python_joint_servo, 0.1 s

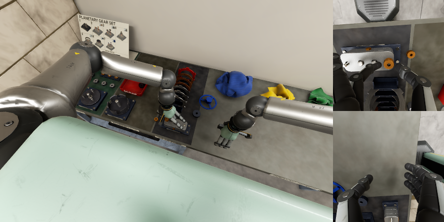R joints 80 40 -116 110 -61 -18 -24, 414 -199 934, 0 0 -100, -100 0 0, 73, tips 0 -46 145, 23 45 147, 0 45 147, -23 45 147. L joints 71 31 -103 106 -72 -22 66, 419 123 939, 1 -1 -100, 12 99 0, 31, tips 0 25 145, 23 -103 129, 0 -24 147, -23 -100 131. Torso joints 929. Base. Head 19 62. Camera 117 20 1637, 44 15 -88, 33 -95 0
right.servo_j([1.397, 0.705, -2.033, 1.920, -1.059, -0.318, -0.411])
right.gripper.move(0.073)
right.move_thumb(0.000, -0.046, 0.145)
right.move_index(0.023, 0.045, 0.147)
right.move_middle(0.000, 0.045, 0.147)
right.move_ring(-0.023, 0.045, 0.147)
left.servo_j([1.241, 0.545, -1.794, 1.846, -1.250, -0.388, 1.145])
left.gripper.move(0.031)
left.move_thumb(0.000, 0.025, 0.145)
left.move_index(0.023, -0.103, 0.129)
left.move_middle(0.000, -0.024, 0.147)
left.move_ring(-0.023, -0.100, 0.131)
torso.move(0.929)
base.move(0.000, 0.000, 0.000)
head.move(0.331, 1.083)

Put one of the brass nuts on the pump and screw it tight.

right.gripper.move(0.074)
right.move_thumb(0.000, -0.047, 0.145)
left.servo_j([1.238, 0.543, -1.789, 1.839, -1.256, -0.381, 1.638])
left.move_index(0.023, -0.102, 0.129)
left.move_ring(-0.023, -0.103, 0.129)
